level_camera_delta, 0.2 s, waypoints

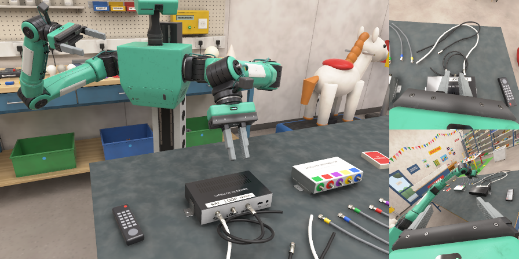R -331 114 955, 94 19 -29, -34 31 -89, 110. L 108 319 595, 16 79 -59, -98 4 -21, 22. Camera 492, 1 40 92, 100 -1 0

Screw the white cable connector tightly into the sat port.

R501500500500500500500 L537527463493523494500
